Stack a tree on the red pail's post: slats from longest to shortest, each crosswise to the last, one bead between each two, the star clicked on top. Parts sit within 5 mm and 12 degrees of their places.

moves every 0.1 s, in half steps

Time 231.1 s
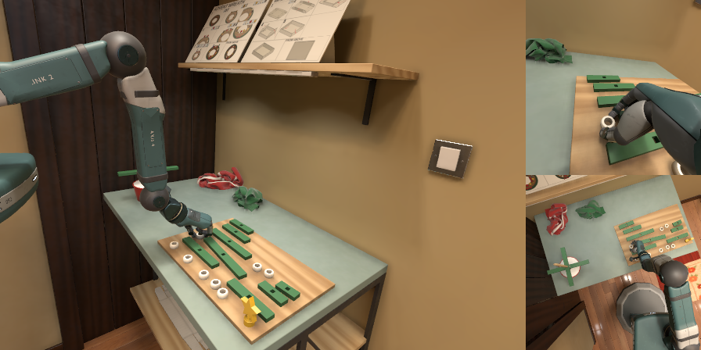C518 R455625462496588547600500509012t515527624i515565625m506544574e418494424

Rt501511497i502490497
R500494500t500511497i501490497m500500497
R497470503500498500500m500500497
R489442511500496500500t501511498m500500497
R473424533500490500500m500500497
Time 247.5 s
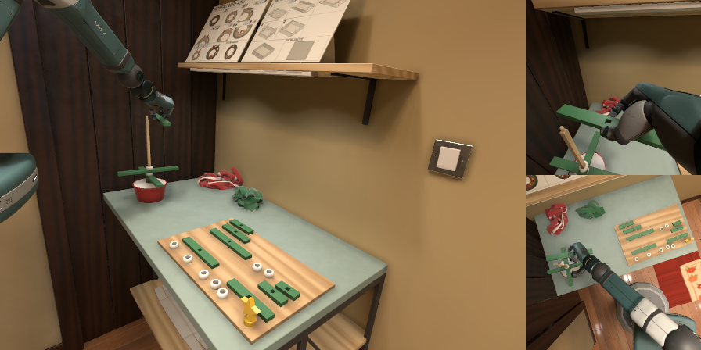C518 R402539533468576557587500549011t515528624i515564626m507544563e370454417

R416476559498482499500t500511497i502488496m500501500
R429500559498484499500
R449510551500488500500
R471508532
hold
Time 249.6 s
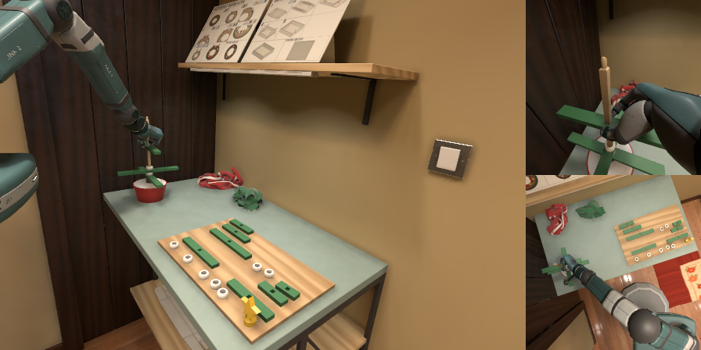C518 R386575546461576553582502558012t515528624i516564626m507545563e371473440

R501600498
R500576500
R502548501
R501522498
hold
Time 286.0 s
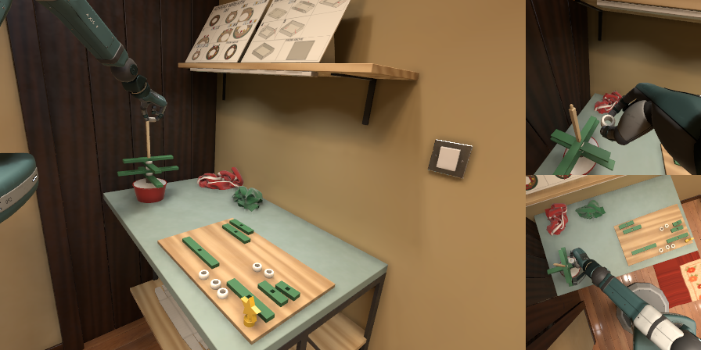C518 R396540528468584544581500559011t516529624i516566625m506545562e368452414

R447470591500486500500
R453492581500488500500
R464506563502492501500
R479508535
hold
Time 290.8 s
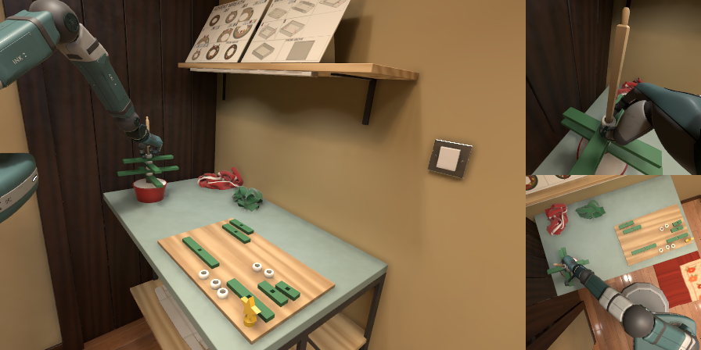C518 R386583545465584542575499566011t518529623i516566624m506543569e371477443

R526474469499506502500t498498500i500501500m500500502
R543468448498508499500t498493501i499505501m500499503
R552476428493508497500t499491501i499508501m500500504
R560500413488504493500i499506501m500500502
R564524402485502490500m500501502
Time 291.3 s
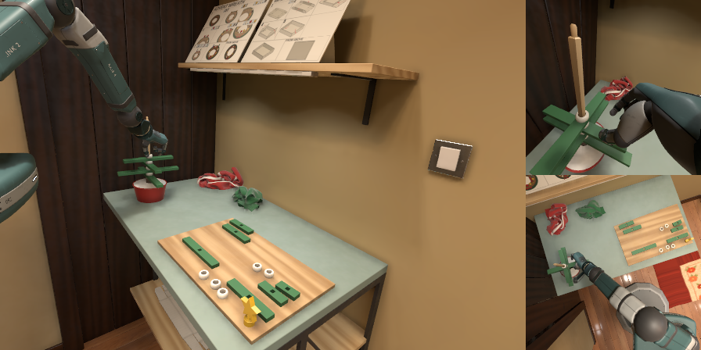C518 R395578533468585541579500562019t515523624i515572625m506543573e374468435

R566538397483500487500
R567542395481498487500
R567542395482498485500
R569542395482498485500
R569544394481498487500
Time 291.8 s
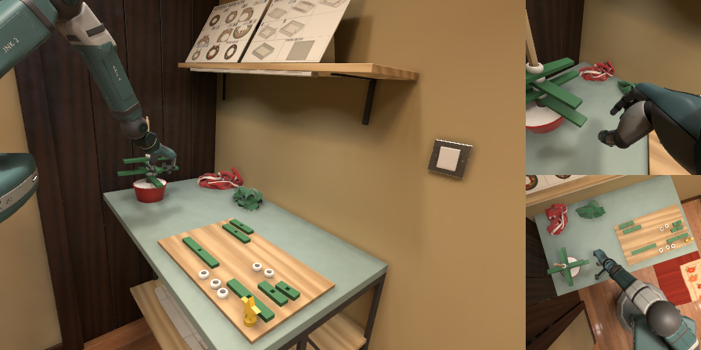C518 R413589504479594527578499562022t515521624i515573625m506544574e383466429

R568544393481498487500
R568544393481498487500
R569542394482496485500
R569542394482496485500
R570542392482498485500
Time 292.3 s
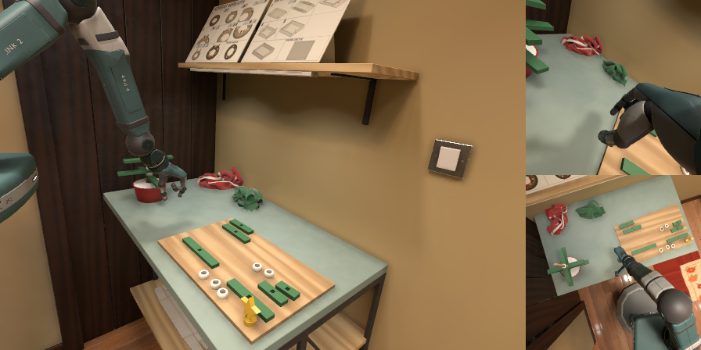C518 R430600477491599511576499564022t515521624i515573625m506544574e394468423

R568544391481498487500
R568544391482498485500
R568544391482498485500
R568542393484500486500
R558536408485500488500
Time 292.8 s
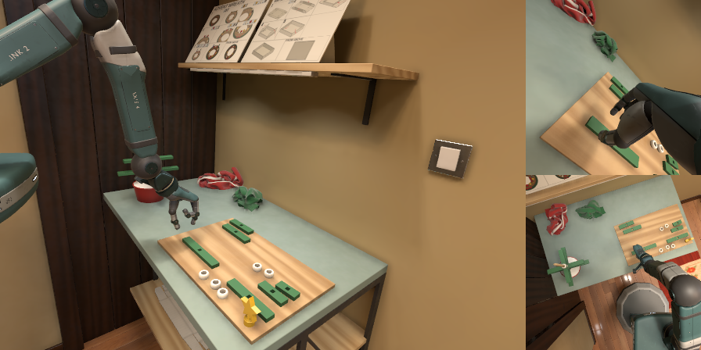C518 R447612450503600496575500566022t515521624i515573625m506544574e408474416

R546528428489500489500
R529516455492500493500
R515508478
hold
hold
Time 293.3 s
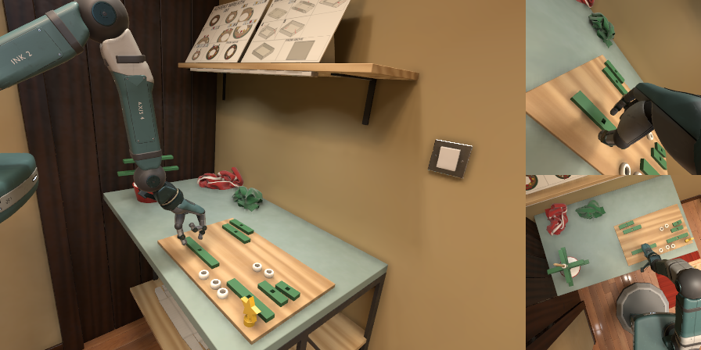C518 R453616440508599491575500566022t515521624i515573625m506544574e414477413

hold
hold
hold
R516510504
R531522509500502500500
R529532509
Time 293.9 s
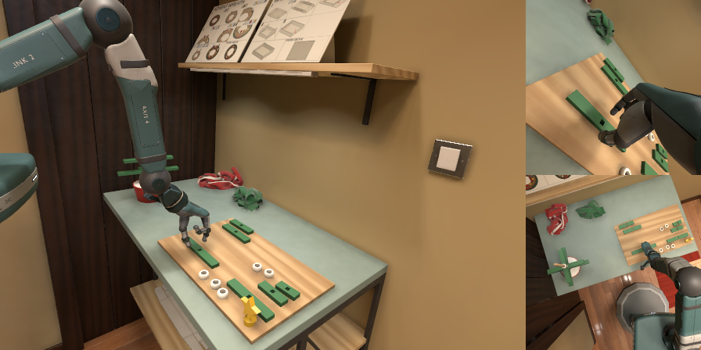C518 R457619441508599490576500565022t515521624i515573625m506544574e416479413

R518534504502502501500
R506534500
R502530501
R502520501500500500500
hold
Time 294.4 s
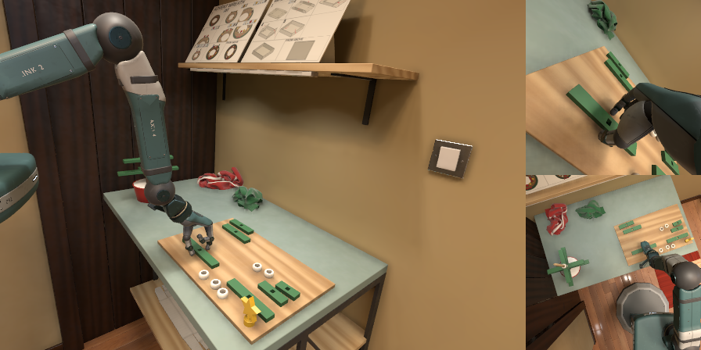C518 R459626441508599491576500564022t515521624i515573625m506544574e420486415

hold
hold
Rt500505500i500495500
hold
hold
Rt500504500i500495500
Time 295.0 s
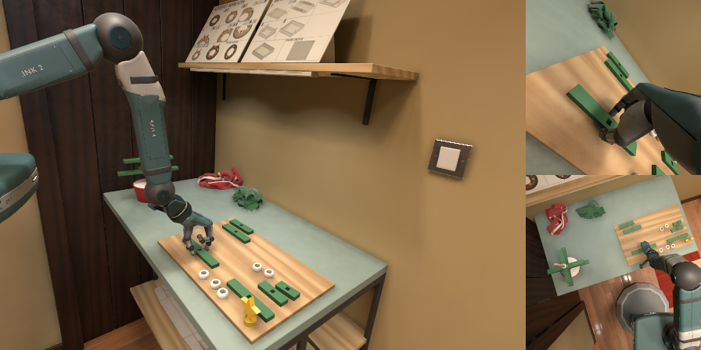C518 R459625441508599491576500564016t515525624i515569625m506544574e420487415

Ri500495500
Rt500503500i500495500
Rt500501500i500499500
Rt500503499i500496499
Rt500507498i501492497m500500497
Rt501511497i502488496
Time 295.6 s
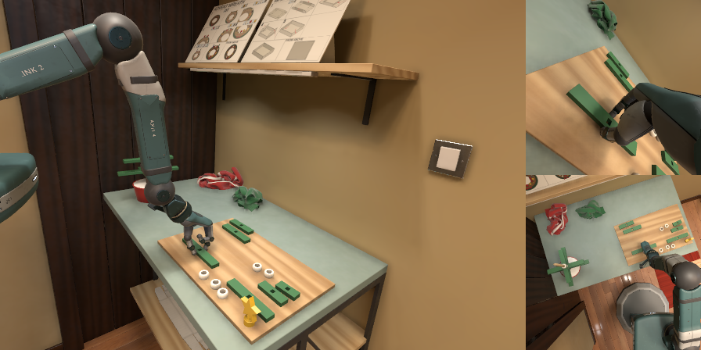C518 R459625441508599491576500564012t515528624i515564625m506544573e420487415

R497486501502502501500i502489497m500500497
R496460505503506503500m500500497
R492448510509512505500m500500497
R487462517514520509500m500500497
R484478520519524513500m500500497
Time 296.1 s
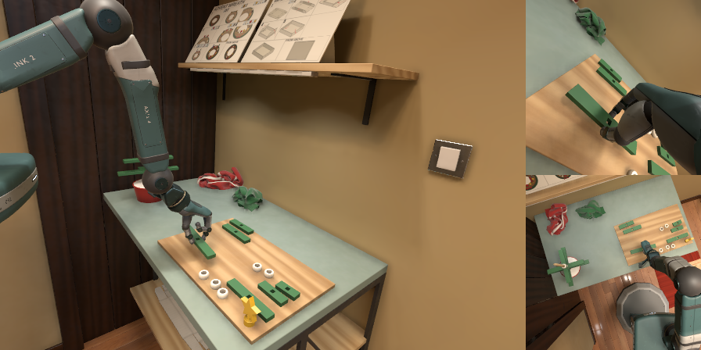C518 R457617444502600498583500556011t515528624i516564625m507544568e416480414

R483484523520526514500
R481484523521528512500m500500497
R479484522522528510500
R479484522524526511500m500500497
R478484524524526509500
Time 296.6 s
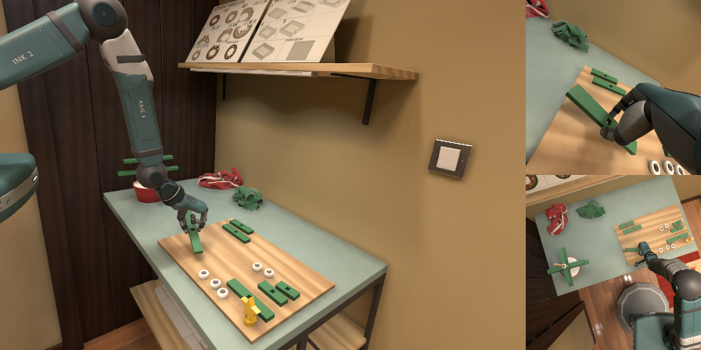C518 R451613450493598518594500535011t515528624i516564625m507544564e412477415

R478484524524524509500
R476484525527524508500m500501499
R476484525528522506500
R475484527530522507500
R472484528530520507500
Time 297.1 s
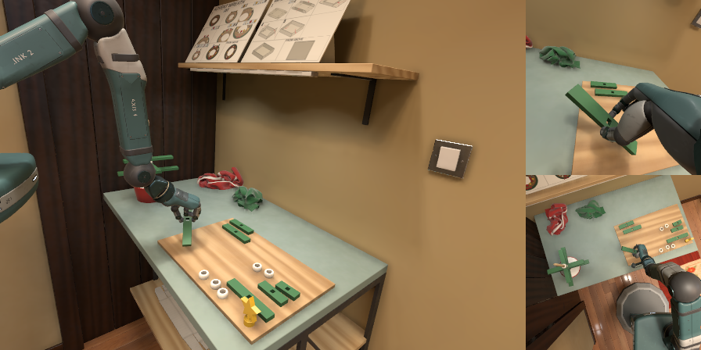C518 R446609457494590542599500515012t515528624i516564625m507545563e409476418

R472486530532518506500
R476508530531514503500
R484542530525510501500
R494568532523510500500
R503578533527510502500
